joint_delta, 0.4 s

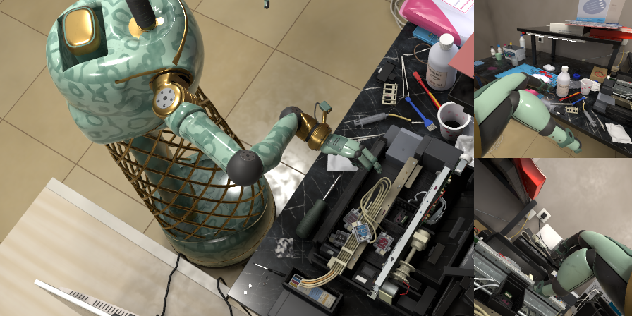R joints 109 63 44 121 10 95 -56, 450 -369 222, 46 -45 -76, 50 -58 64, 30, tips 12 10 104, 12 69 105, 5 37 62. L joints 142 66 40 143 46 31 -54, 370 81 293, 10 -74 -67, -99 -10 -3, 81, tips 13 10 103, 18 -89 104, 3 -89 105. Torso joints 691. Camera 278 -1038 1772, -6 44 -89, 97 -19 -16

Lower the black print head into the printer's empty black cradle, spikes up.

done
